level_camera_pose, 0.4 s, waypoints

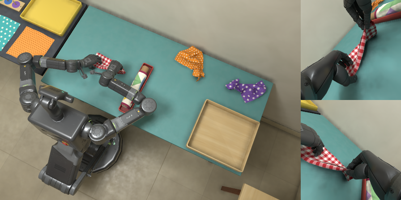R -225 1538 671, 7 97 22, 30 -23 92, 0, tips 15 37 126, 20 51 126, 4 51 126, -13 47 122, -28 49 109. L -366 1605 722, 17 97 14, -75 22 -62, 39, tips 15 -20 124, 21 -74 125, 4 -74 125, -13 -74 122, -28 -76 109. Base. Camera 1626, 1 96 28, 100 -1 0
R444884418507597522530477592000t500500500i500500500m500500500r500500500l500500500 L408901430517597514425522438039t500500500i500500500m500500500r500500500l500500500 B500500500

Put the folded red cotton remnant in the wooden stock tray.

R443881419507597524528475593000t502519493i499489496m501494497l500501500 L411901429519597514422524442039t500499500r500499500l500499500
